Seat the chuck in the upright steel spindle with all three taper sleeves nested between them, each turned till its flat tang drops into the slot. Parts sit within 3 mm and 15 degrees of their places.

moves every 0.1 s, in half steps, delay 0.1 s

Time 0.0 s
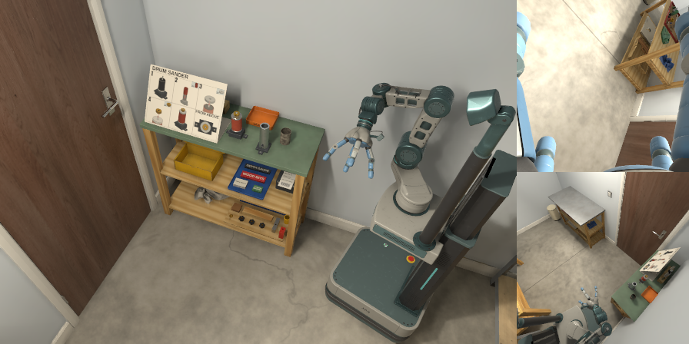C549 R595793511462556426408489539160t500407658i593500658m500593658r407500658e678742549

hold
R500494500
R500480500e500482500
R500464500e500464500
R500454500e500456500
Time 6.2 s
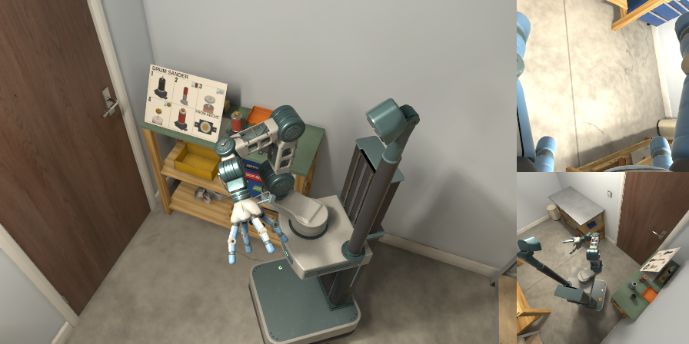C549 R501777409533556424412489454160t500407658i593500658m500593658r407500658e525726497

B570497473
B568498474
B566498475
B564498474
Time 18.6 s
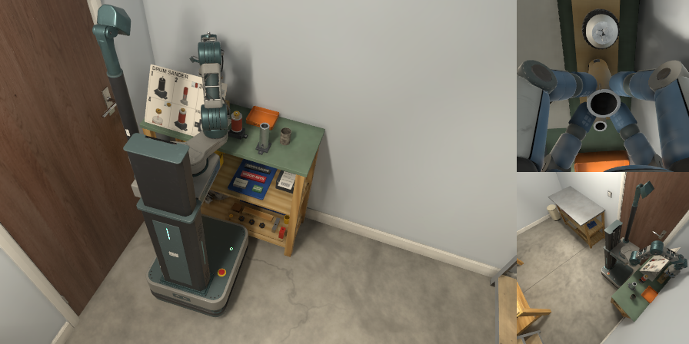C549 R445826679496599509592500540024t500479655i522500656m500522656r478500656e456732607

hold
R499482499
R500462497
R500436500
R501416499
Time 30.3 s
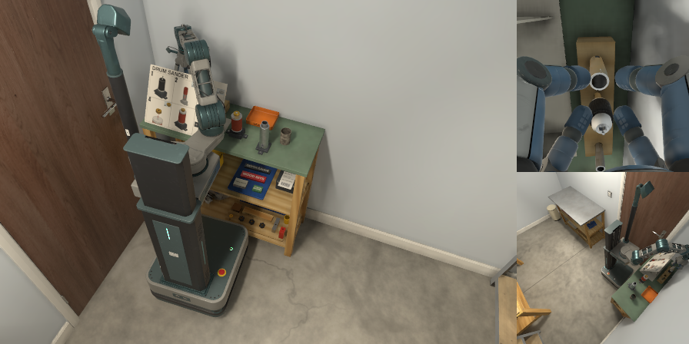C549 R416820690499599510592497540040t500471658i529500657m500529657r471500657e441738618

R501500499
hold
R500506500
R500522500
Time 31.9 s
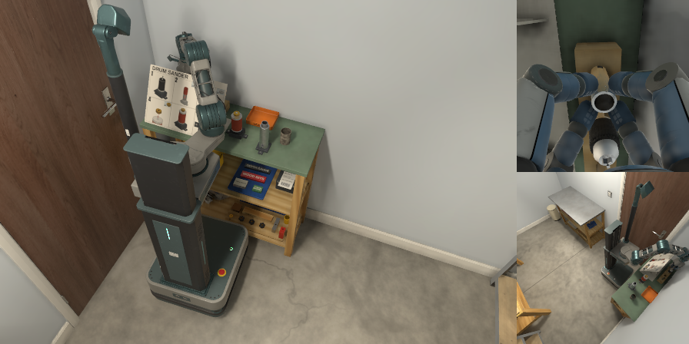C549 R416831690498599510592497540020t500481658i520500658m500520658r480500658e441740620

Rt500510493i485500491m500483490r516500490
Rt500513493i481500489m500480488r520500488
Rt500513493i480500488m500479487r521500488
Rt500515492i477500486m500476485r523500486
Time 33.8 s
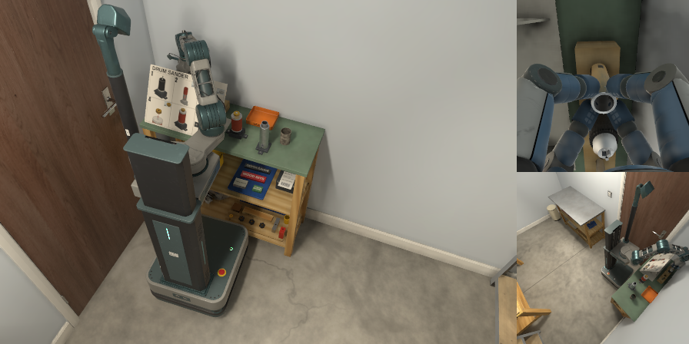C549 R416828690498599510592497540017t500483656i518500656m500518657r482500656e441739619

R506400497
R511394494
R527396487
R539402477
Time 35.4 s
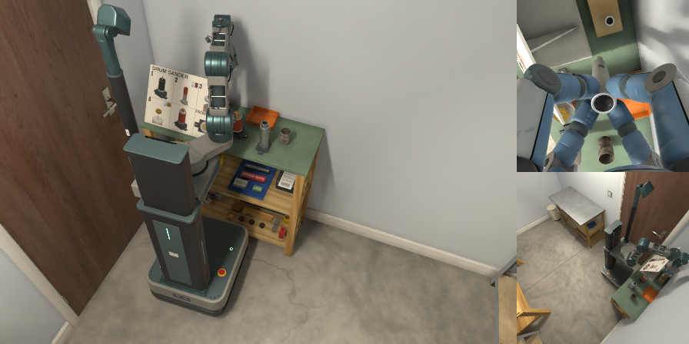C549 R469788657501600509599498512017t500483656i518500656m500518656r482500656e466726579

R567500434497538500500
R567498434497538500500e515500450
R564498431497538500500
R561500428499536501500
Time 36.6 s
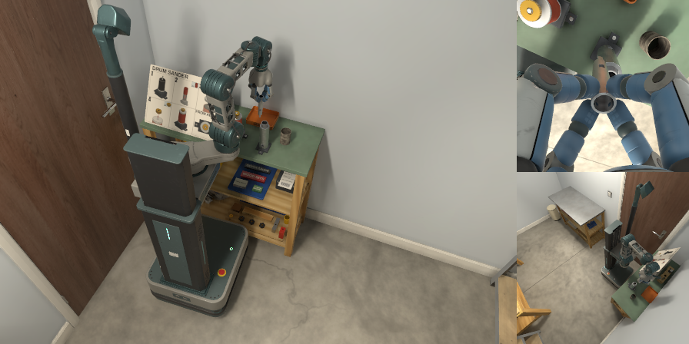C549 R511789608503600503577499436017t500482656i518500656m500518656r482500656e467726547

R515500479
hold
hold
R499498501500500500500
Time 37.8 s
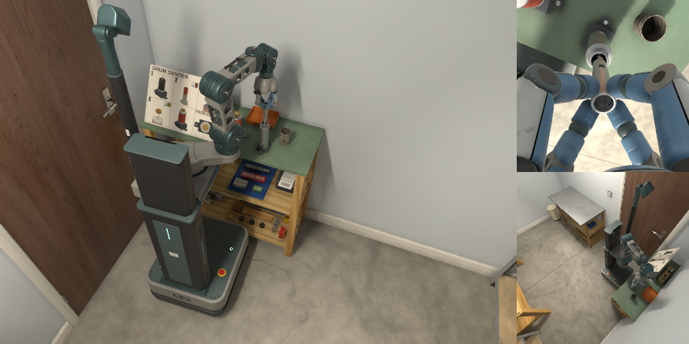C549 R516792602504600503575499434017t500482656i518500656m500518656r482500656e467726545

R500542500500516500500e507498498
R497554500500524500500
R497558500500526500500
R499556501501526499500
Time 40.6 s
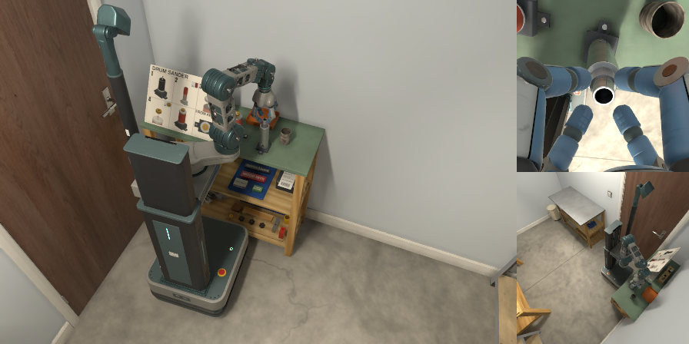C549 R515810604505600502559499419038t500472657i528500657m500528658r472500658e468726549

R473484577501466499500t500499500i500500501m500499500r501500500
R473496574501464499500t500503499i495500498m500495498r505500498
R473500568503464500500t500506498i491500497m500491497r509500497
R474500564503464500500t500508497i488500495m500489495r511500495
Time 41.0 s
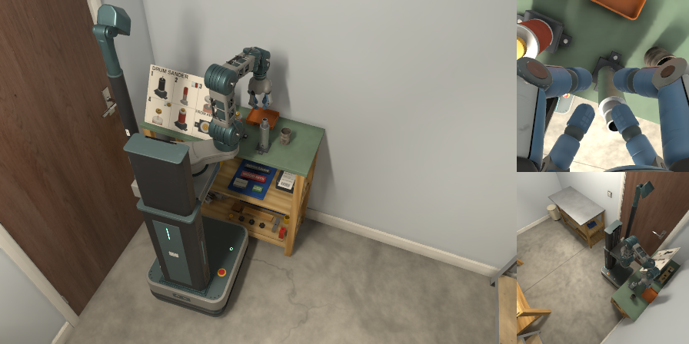C549 R509806620504600504576499435034t500473657i526500657m500525657r475500657e470726557

R474500561503464500500t500499501i501500501m500501501r499500501
R471502558501464501500t500495502i507500503m500508503r492500503
R470502557503464500500
R468502556503464500500t500498501i505500502e509504531
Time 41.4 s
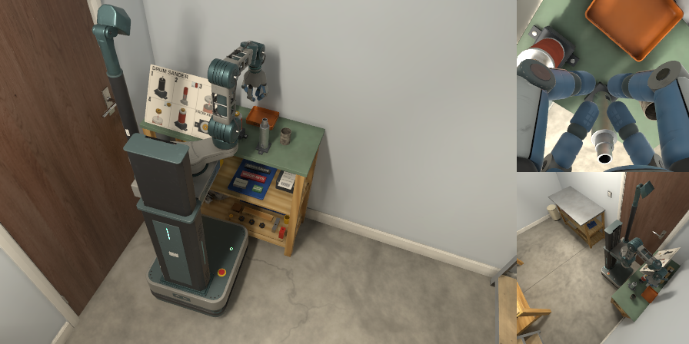C549 R503806634502600506591500458027t500476656i522500656m500521656r479500656e472726566

R464500551503464500500
R463502550503464500500
R457502550504464501500
R453502549503464500500
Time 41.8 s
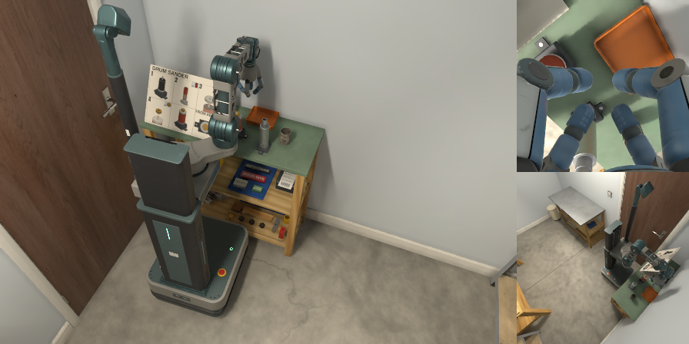C549 R496806645501600508599500484034t500473657i526500657m500526657r474500657e473726573

R451500547503464500500
R447502546501464501500
R441502546501464501500
R431506548503464500500
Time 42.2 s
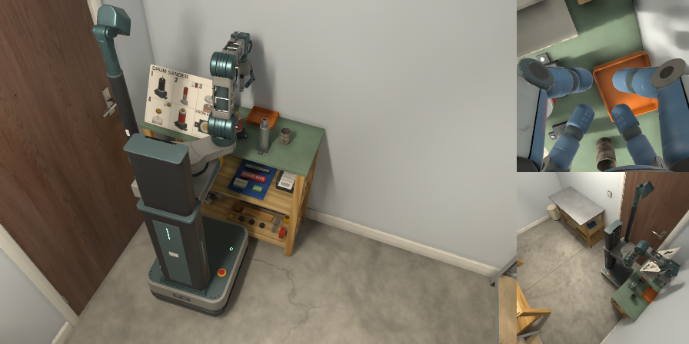C549 R485806656498600509599501512034t500473657i526500657m500526657r474500657e472727581

R423512551503466500500
R420528551503478500500
R426548548
R443566536
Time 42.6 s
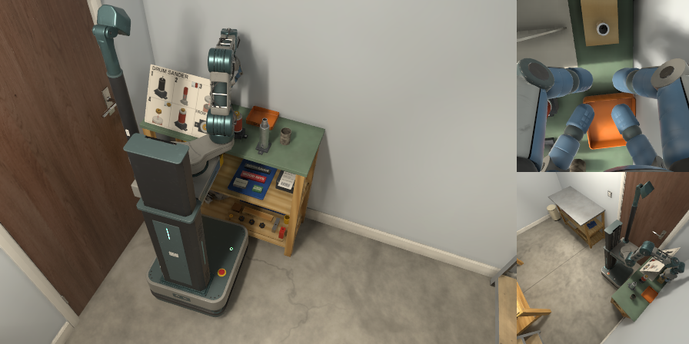C549 R469810667496599509594500534034t500473657i526500657m500526657r474500657e468729591

R464574523500500500500
R483564512
R494546503
R500524500
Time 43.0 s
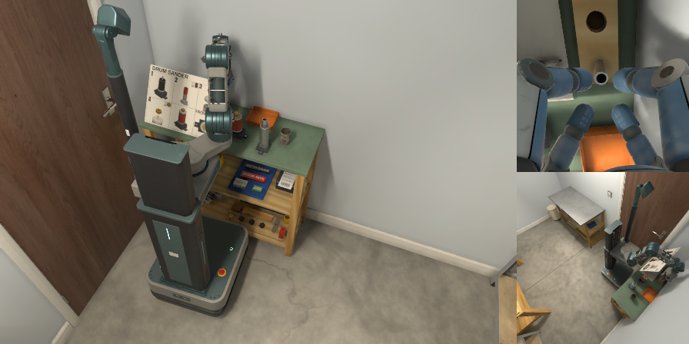C549 R460824673496600509594501535034t500473657i526500657m500526657r474500657e464731600

hold
hold
hold
R500512500i499500500
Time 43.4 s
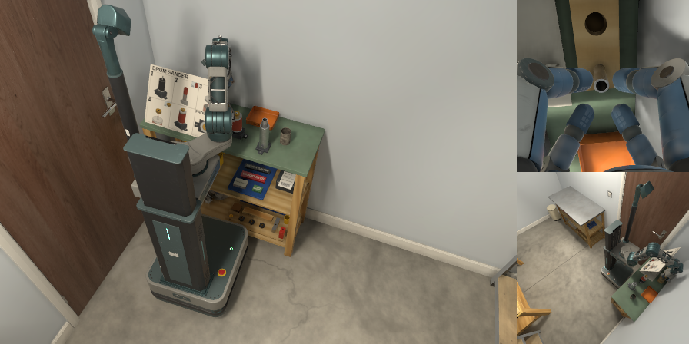C549 R460827673496599509594500535034t500473657i526500657m500526657r474500657e464732601

R499526501t500504499i494500498m500495498r505500498
R499532501t500501500i499500500m500501500r500500501
R499530501501500501500t500504499i494500498m500494498r506500498
R500526500t500499501i501500501m500502501r498500501
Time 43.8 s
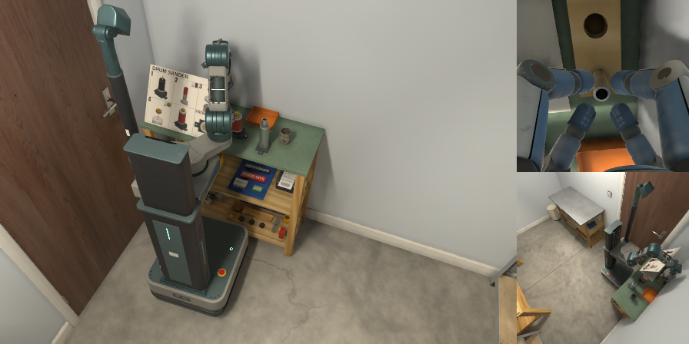C549 R459833673496599509594501535030t500475657i523500657m500525656r476500657e464733603

R501520499t500503499i496500498m500496499r504500498
R500510500t500499500i503500501m500501501r498500501
R500504500t500499500m500501501
hold
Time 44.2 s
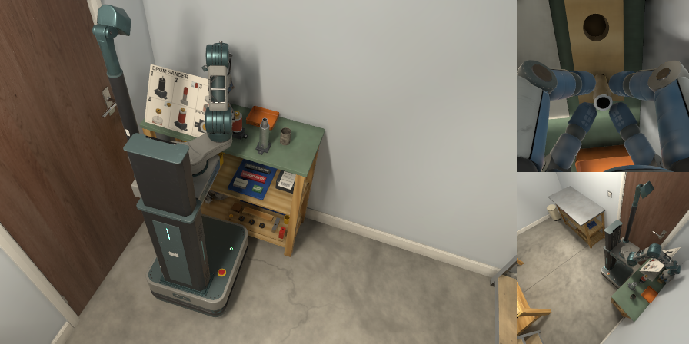C549 R459836673495599510594501535027t500477657i522500656m500523656r477500656e464734605

Rt500510501i490500501m500490501r510500501
Rr511500500
Ri492500500m500492500r508500500
Rt500506496i491500495m500490495r509500495
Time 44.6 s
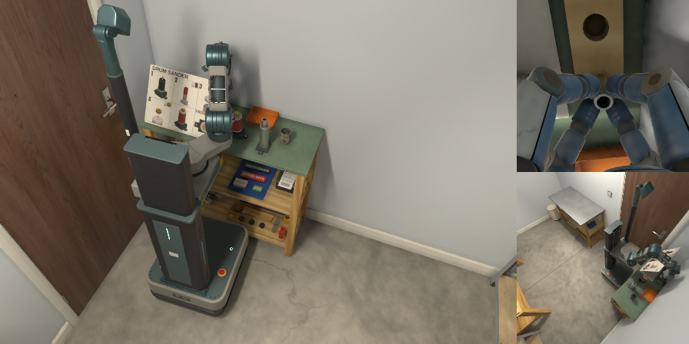C549 R459836673495599510594501535015t500484658i517500658m500517658r483500658e464734605

Rt500511493i482500489m500481489r518500489
Rt500513491i478500486m500477486r522500486
Rt500515491i476500485m500475484r525500485
Rt500518489i472500481m500471480r529500481
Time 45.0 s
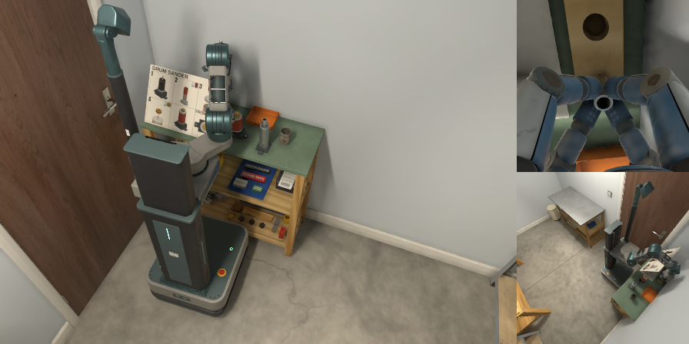C549 R460836673496599510594501535012t500485656i515500657m500515657r485500657e464734605

Rt500520488i469500478m500469477r531500478
Rm500468477
Ri469500478r532500478
R500488500
R500472500e505498486
R500448500e505492477
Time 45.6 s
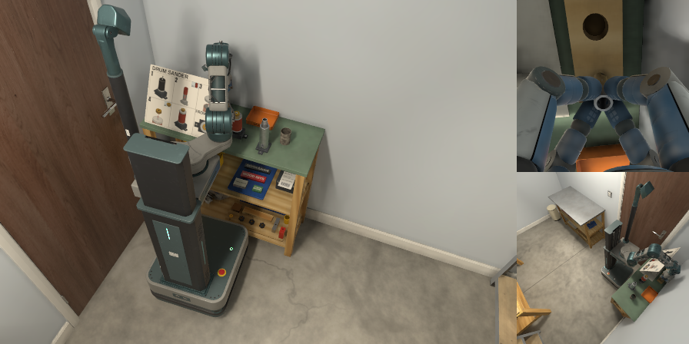C549 R460835673496599510594501535011t500485656i515500657m500515657r485500656e464733605

R501424499e502486472
R501406499e501484467
R503396494e501484467
R510392487e504486465
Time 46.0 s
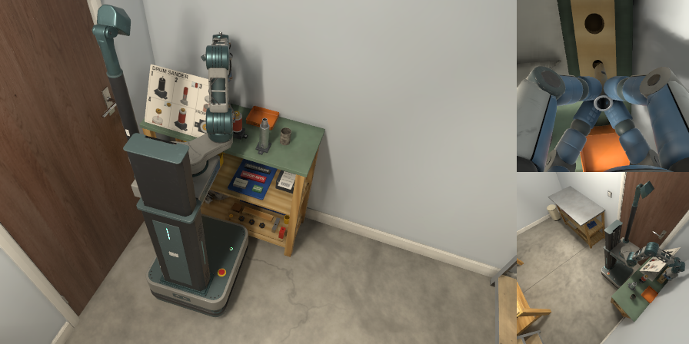C549 R460818673495599510594501535011t500485656i515500657m500515657r485500656e465731598

R519392477
R533402463
R543416447
R551438436497508500500
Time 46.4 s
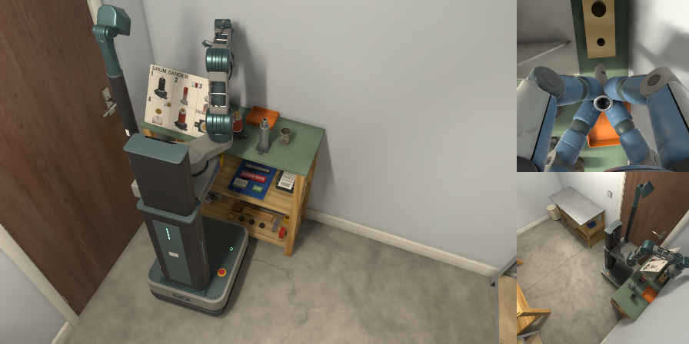C549 R465796667495599511594501535011t500485656i515500657m500515657r485500656e466728589

R557462430497520500500
R556484431497530500500
R549496438496534501500
R543500447496536501500
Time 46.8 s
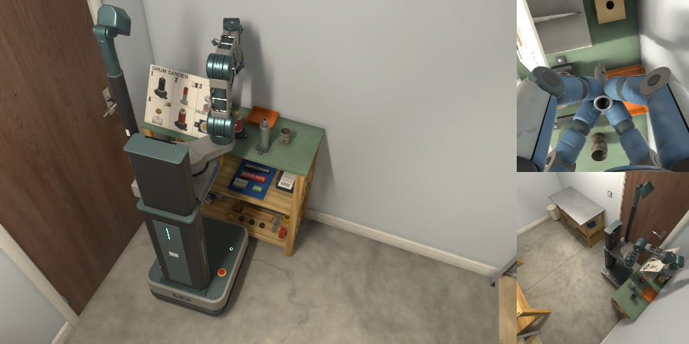C549 R476789652497599510598501519011t500485656i515500657m500515657r485500656e469726576

R540500450496538501500
R539500451497538500500
R536500454497538500500
R533500457497538500500
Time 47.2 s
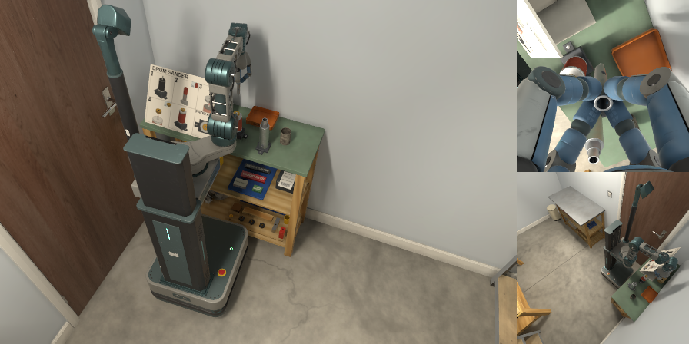C549 R485789641499600509600502491011t500485656i515500657m500515657r485500656e469726567

R533500457497538500500
R535498458497538500500e502500472
R535498458497538500500
R533500457496538501500
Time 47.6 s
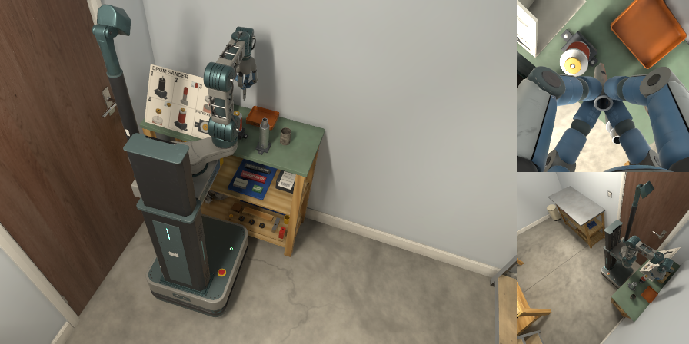C549 R492789632501600507593502463011t500485656i515500657m500515657r485500656e469726560

R533500457496538501500
R535500456497536500500
R536500454497536500500
R537500453497538500500
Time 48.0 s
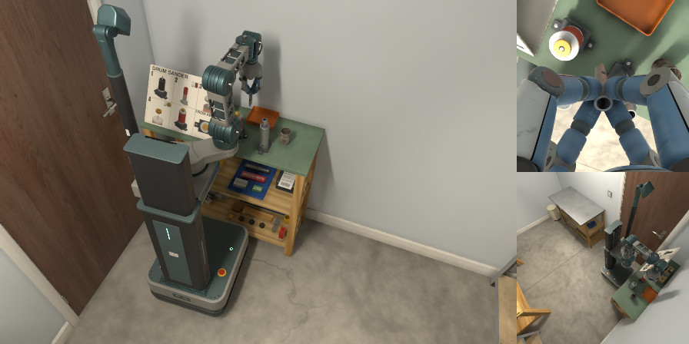C549 R500789623501600505579502439011t500485656i515500657m500515657r485500656e468726555

R540500450497538500500
R544500446497536500500
R549500438497536500500
R544500443497528500500
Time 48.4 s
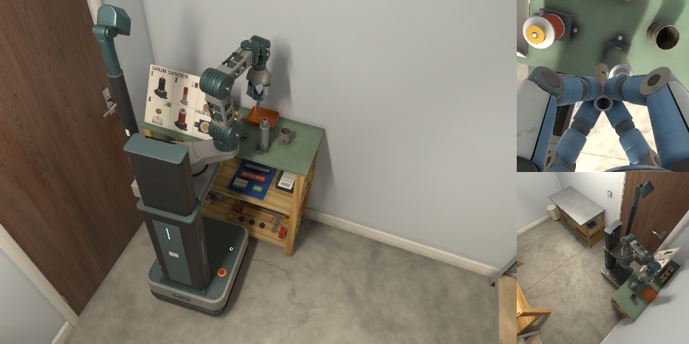C549 R509789611502600503559501419011t500485656i515500657m500515657r485500656e466726550

R536500454
R524500473
R511500489
R501500499
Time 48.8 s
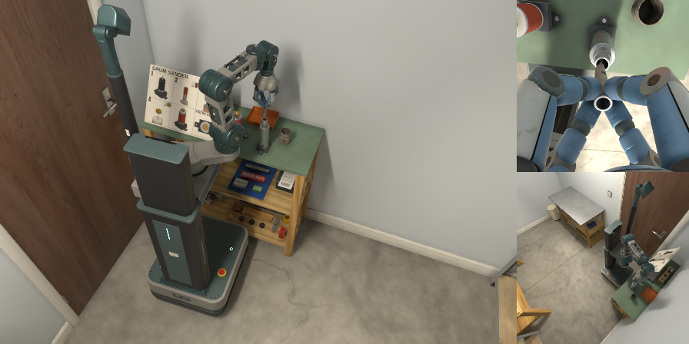C549 R516789602502600502551501414011t500485656i515500657m500515657r485500656e466726548

Rt500519489m500468477
hold
hold
hold
hold
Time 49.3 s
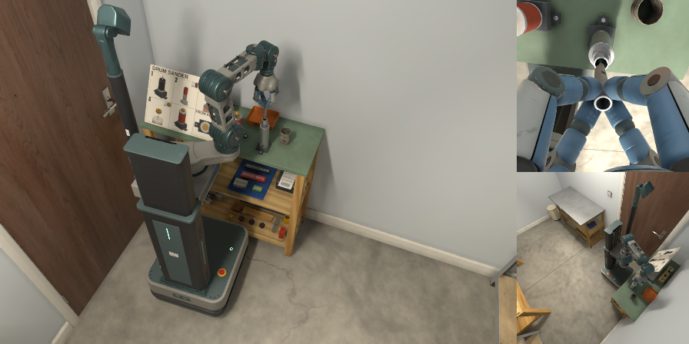C549 R516789602502600502552500414011t500485656i515500657m500515657r485500656e466727548

R500500500
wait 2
R500506500503500497500
R500512500503500494500
R499514499e501500487
R499516499
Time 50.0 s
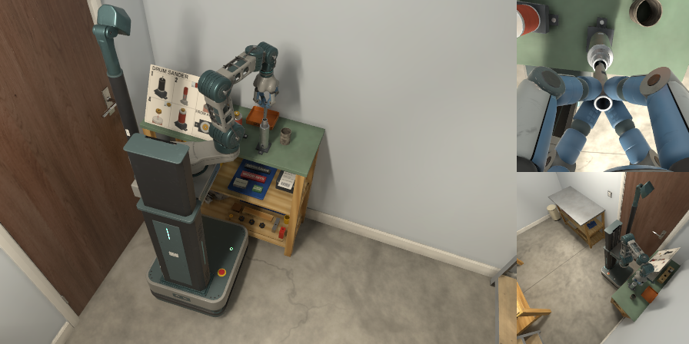C549 R516791602504600503552500414011t500485656i515500657m500515657r485500656e465727547

R500524497500492500500
R500530500500482500500
R499532501500472500500i468499477m500467476r532499478
R500532500501468499500
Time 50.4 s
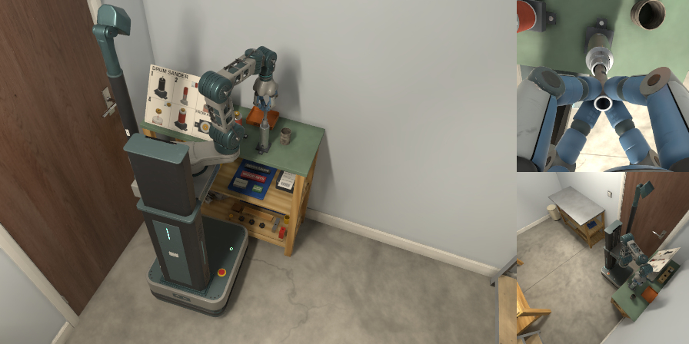C549 R516796602505600503557500418011t500485656i515500657m500515657r485500656e466727545

R500530500501466499500
R499530499500464500500
R500532500500466500500
R500532500501470501500
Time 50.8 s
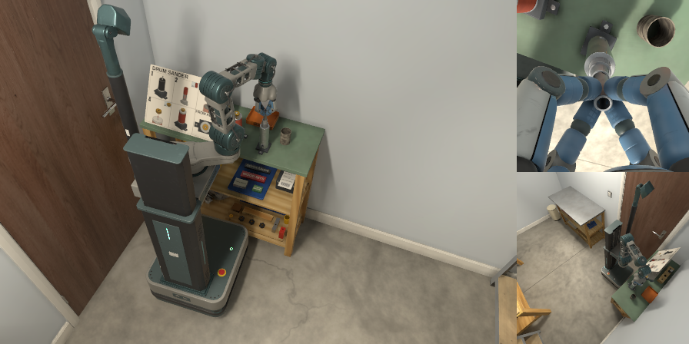C549 R515803602504600504576500435011t500485656i515500657m500515657r485500656e467726545

R501526499501482501500
R501522499500492500500
R500520500
R499518501
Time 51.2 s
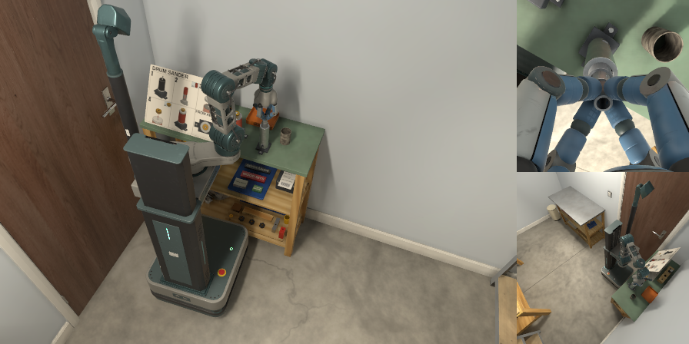C549 R516809602503600505585500447011t500485656i515500657m500515657r485500656e468726546

R500510500
hold
hold
Rt500514492i475499484m500474483r525499484
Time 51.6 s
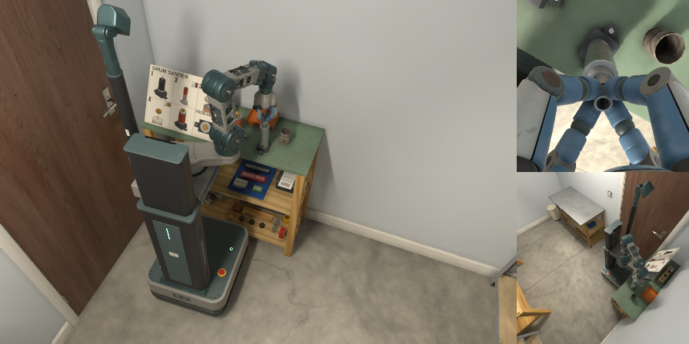C549 R516811602503600505585500447011t500485656i515500656m500515657r485500656e469726546

Rt500505498i491500496m500491496r509500496
Rt500499500i501500500m500501500r499500500
Rt500497500i503500500m500503500r497500500
Rt500495500i505500500m500505500r495500500
Rt500489500i511500500m500511500r490500500
Rr490500500
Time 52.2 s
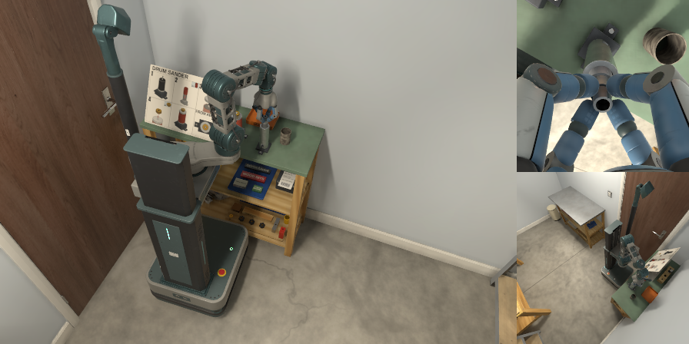C549 R516812602503600505585500447020t500480656i519500657m500519657r480500657e469726546

Rt500494501i506500500m500506500r494500500
R500498500
R500482500
R496462501t500494500i507500500m500507500r493500500
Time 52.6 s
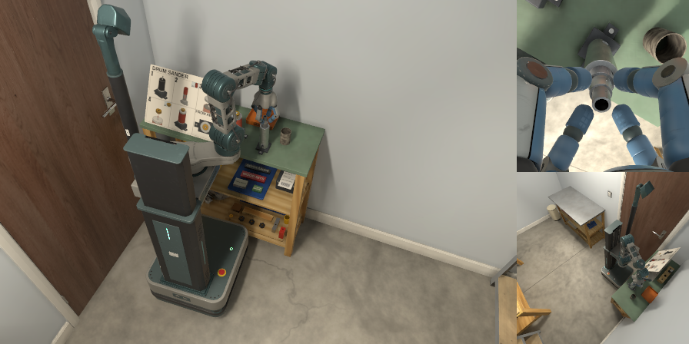C549 R516811602503600505585500447036t500472657i527500657m500527657r473500657e469726546

R476440513t500492500i509500500m500508500r492500500
R455430526m500507500
R433438541500490500500e491506489
R419452549500480500500
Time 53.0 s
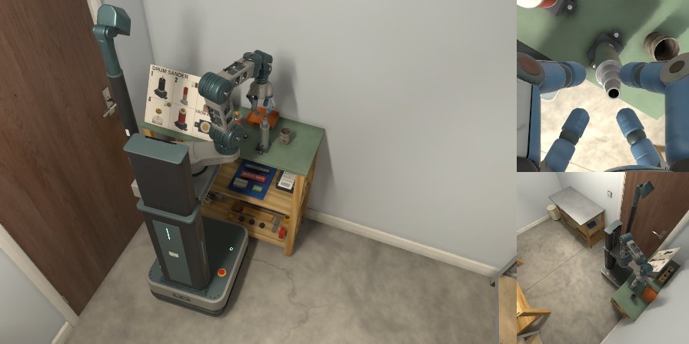C549 R509798606504600505585500448051t500465657i535500657m500534657r466500657e466727544

R415462556500474500500
R413470564500470500500
R416474569501468501500
R419478572503466500500
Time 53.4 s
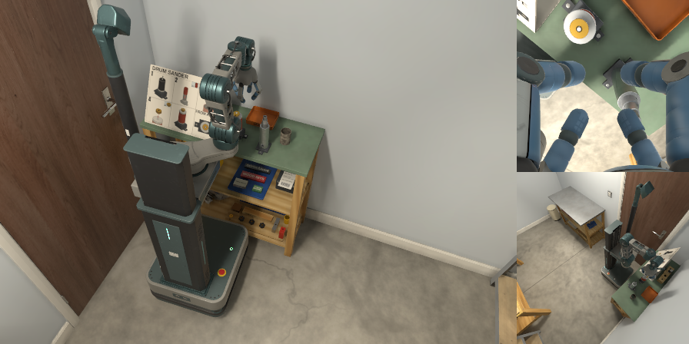C549 R491791619503600506594499466052t500464657i536500657m500535657r465500657e466728545

R423480576501464499500
R425482578501462499500
R428484577503462500500
R429484579503462500500
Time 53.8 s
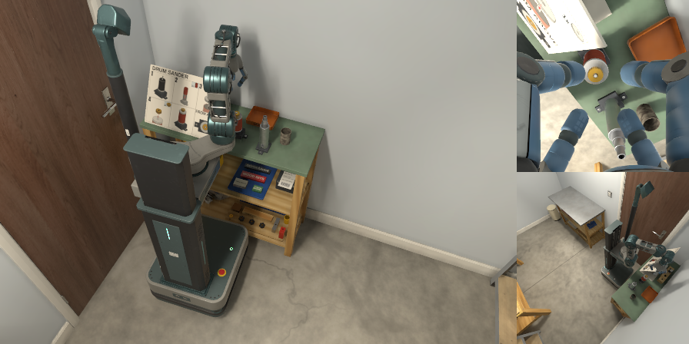C549 R474786635502600508600499493052t500464657i536500657m500535657r465500657e467727557

R428486580503464500500
R428486583503464500500
R429486582503466500500
R429488582503468500500
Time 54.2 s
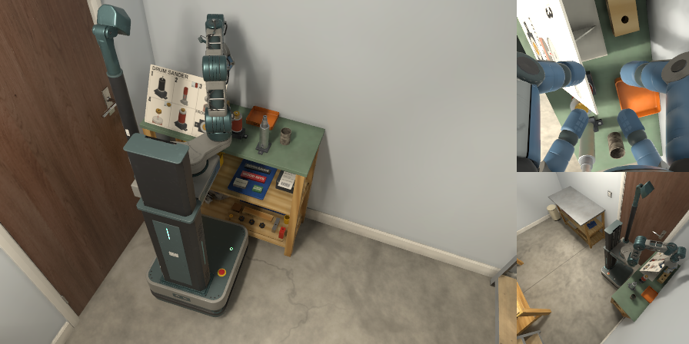C549 R459783653500600509598498520052t500464657i536500657m500535657r465500657e464726573

R428490583501472499500
R429494582501476499500
R432516579503486500500
R439540572
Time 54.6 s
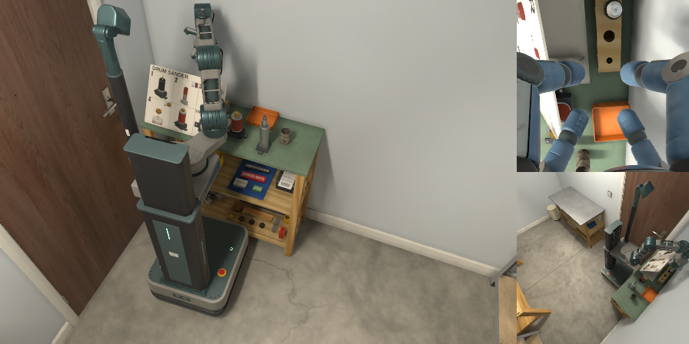C549 R443782671499600510592497539052t500464657i536500657m500535657r465500657e456727592

R449566559
R460586544e488518541
R475594529
R488592516
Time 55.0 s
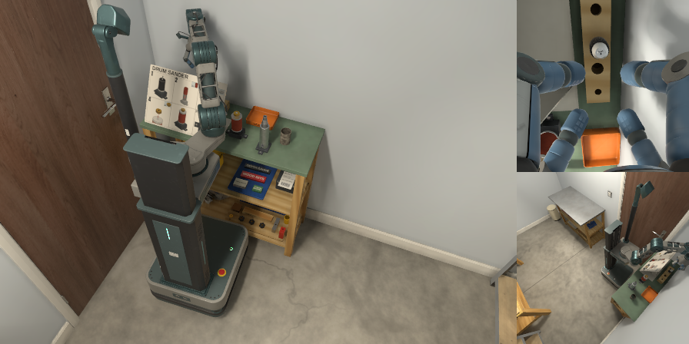C549 R432797683499600510592497539052t500464657i536500657m500535657r465500657e450731605

R492590509
R496584504
R501568501
R503548500
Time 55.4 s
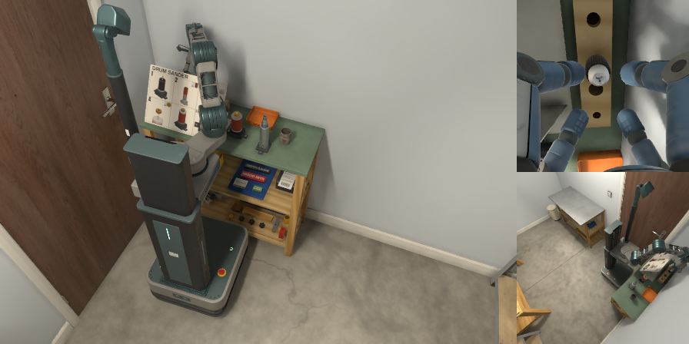C549 R431816685499599510592497539052t500464657i536500657m500535657r465500657e449733610

R501526499
hold
hold
hold
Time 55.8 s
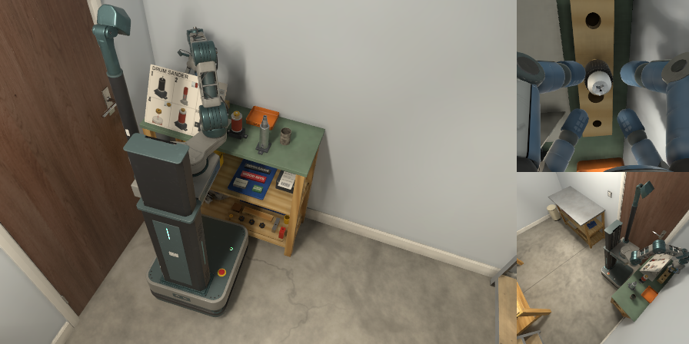C549 R431820685499599510592497539052t500464657i536500657m500535657r465500657e449734611

R499514499
R499530499
R499542499
R500548497500498500500
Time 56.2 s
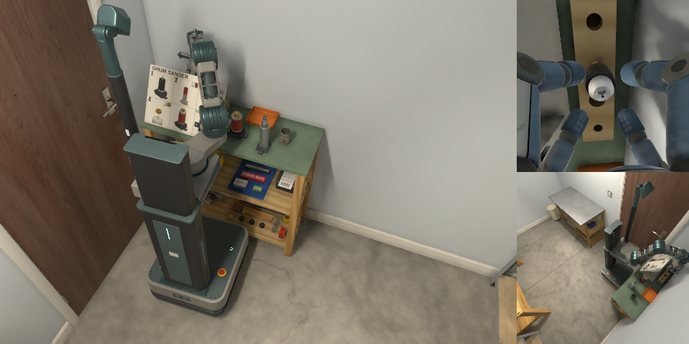C549 R431825685499599510592497539052t500464657i536500657m500535657r465500657e449735612

R501542499
R500534500
R500526500
R500520500
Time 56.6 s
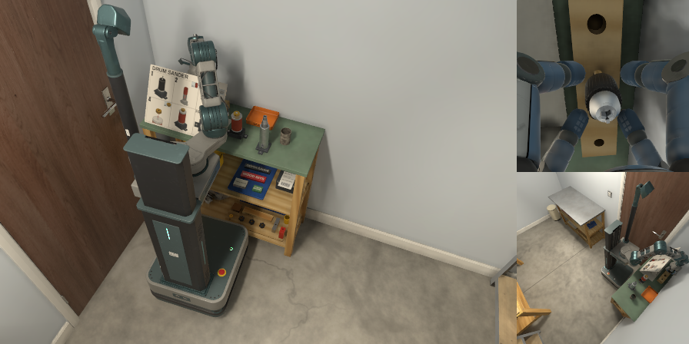C549 R431833684499599510592497540052t500464657i536500657m500535657r465500657e449737615

R500510500
hold
hold
Rt500506500i495500500m500494500r505500500
Rt500512500i489500500m500488500r511500500
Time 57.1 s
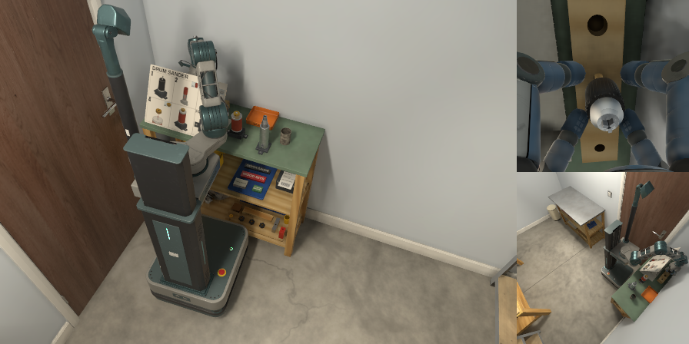C549 R431835684498599510592497540052t500464657i536500657m500535657r465500657e448737616

Rt500512500i489500500m500488500r511500500
Rt500505500i489500500m500495500r510500500
Ri495500500m500502500r499500500
Rt500506497i494500497m500491496r506500497
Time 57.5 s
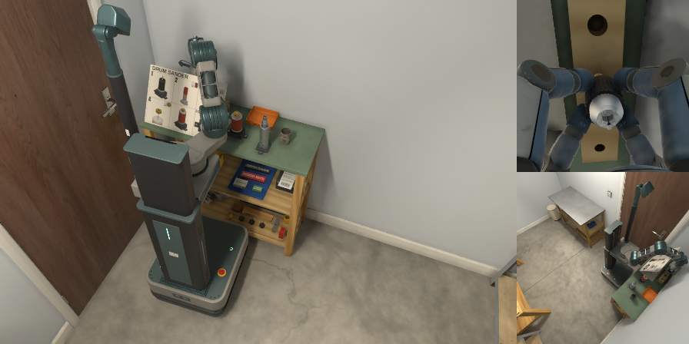C549 R431835684498599510592497540033t500475658i526500658m500526658r474500658e448737616

Rt500514493i482500490m500478489r519500490
Rt500520490i473500484m500468483r531500483
Rt500521489i471500483m500468482r532500482
Rt500522489i470500482m500466480r533500481
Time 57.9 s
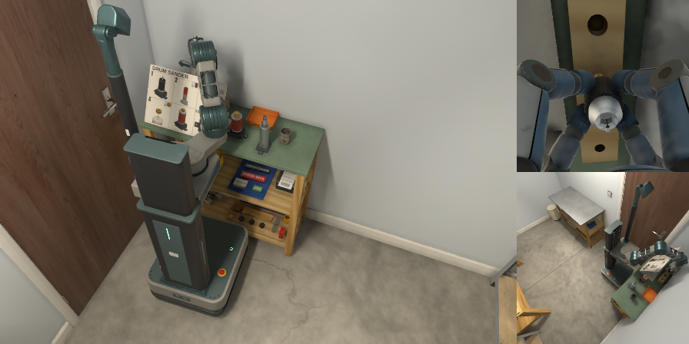C549 R431835684499599510592497540029t500476657i524500657m500525657r475500657e448737616

Rr533500480
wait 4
R501496499
hold
hold
hold
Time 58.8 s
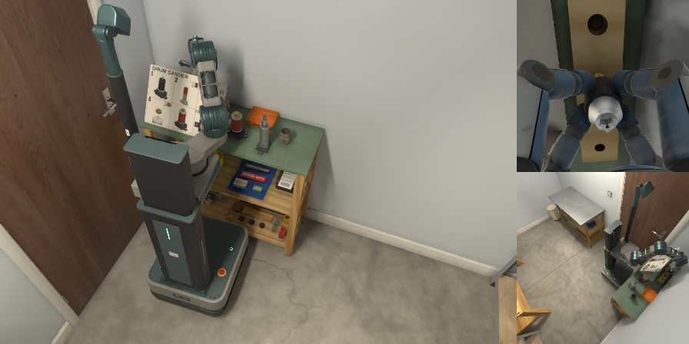C549 R431835684498599510592497540029t500477656i523500656m500524657r475500657e448737615

R500482500
R500462500
R500440500
R501420499
